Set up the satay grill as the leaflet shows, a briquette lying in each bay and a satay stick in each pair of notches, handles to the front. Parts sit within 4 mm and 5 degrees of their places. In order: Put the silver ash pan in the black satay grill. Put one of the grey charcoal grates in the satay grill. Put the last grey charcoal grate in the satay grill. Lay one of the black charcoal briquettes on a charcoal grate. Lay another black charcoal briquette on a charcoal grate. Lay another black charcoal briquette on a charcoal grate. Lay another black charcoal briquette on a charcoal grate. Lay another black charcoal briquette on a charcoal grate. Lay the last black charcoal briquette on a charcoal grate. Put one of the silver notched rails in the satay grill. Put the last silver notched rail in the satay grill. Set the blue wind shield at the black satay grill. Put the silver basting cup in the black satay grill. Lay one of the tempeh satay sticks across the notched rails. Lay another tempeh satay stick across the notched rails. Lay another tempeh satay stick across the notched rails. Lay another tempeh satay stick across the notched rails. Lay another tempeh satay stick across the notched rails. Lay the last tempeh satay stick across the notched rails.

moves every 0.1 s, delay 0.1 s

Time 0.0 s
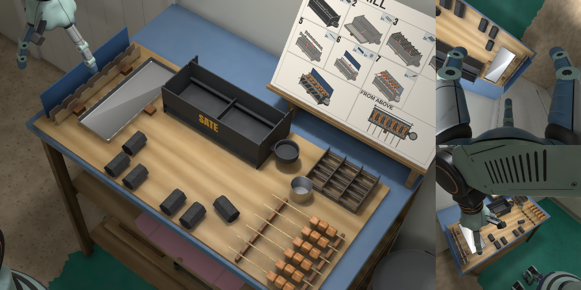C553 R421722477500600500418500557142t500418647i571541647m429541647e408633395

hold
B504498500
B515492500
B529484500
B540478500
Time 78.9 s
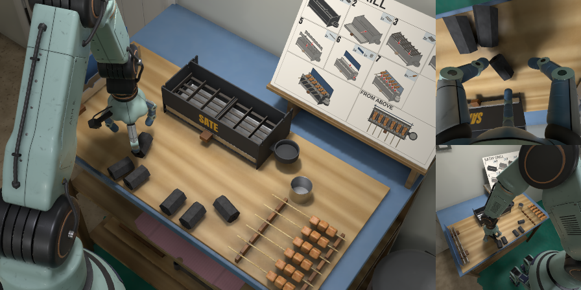C553 R448794481501600505478496597076t500454647i540523647m460523646e443654439

R500517501t500512500i490494500m510494500
R500514501t500512500i489494500m510494500
R500508500t500503499i496498499m503498499
Rt500504498i495497498m506496498
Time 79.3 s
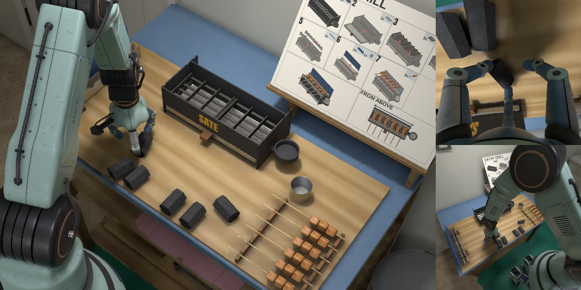C553 R448801482501600504477496597060t500462647i531518647m466521647e444659444

Rt500507497i493496497m510492497
Rt500508498i493496498
Rt500509498i493496498m511491497
Rt500509498m510490497
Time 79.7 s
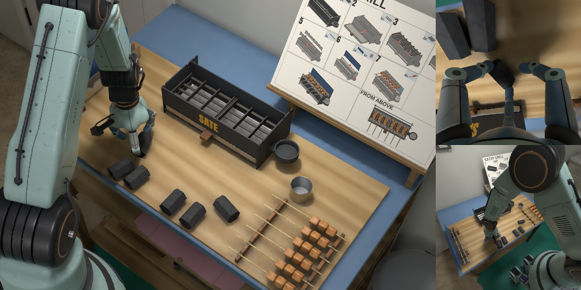C553 R448801482501600504477496597053t500463646i525514644m468521646e444659444

Rm509489498
hold
hold
R500491500
R500481501m508488497
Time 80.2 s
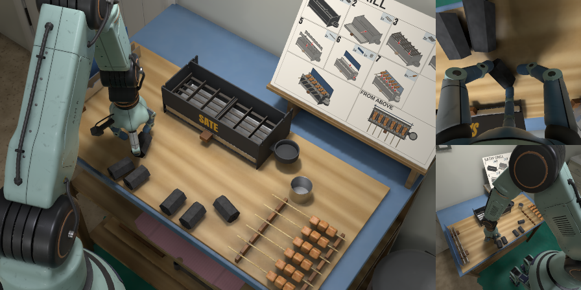C553 R448800482501600504477496597050t500463646i522512643m469521646e444659444

R503469505500501500500
R507461510500502500500
R512460516500504500500m507487497
R516461522500506500500
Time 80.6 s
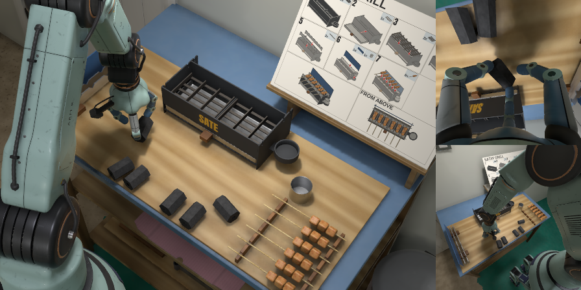C553 R451786485502600505479496598050t500463646i522512643m469521646e443651436

R520466529500508500500
R523472533500509500500
R526479536500510500500
R527486538500510500500
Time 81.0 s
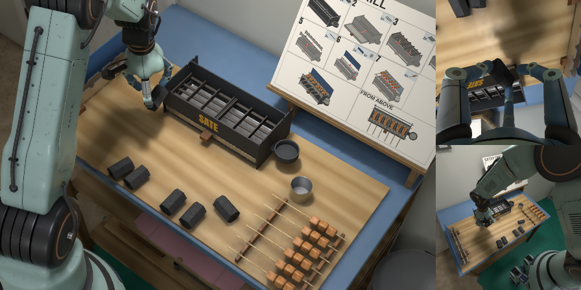C553 R460771498502600505492496600051t500462646i522512643m468520646e444649433

R527495539500510500500
R527505537500510500500
R521515530500508500500
R516522522501506499500
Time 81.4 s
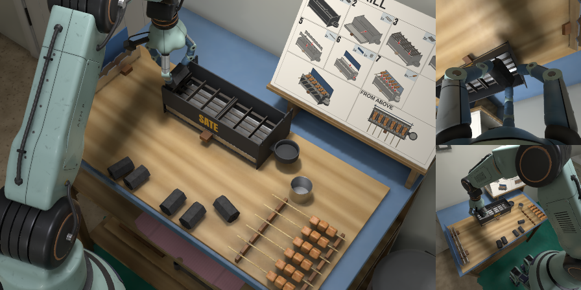C553 R472771514502600503507497600051t500462646i522512643m468520646e449658441

R509523512501503499500
R504520505m507487496
R501512502501501500500
hold
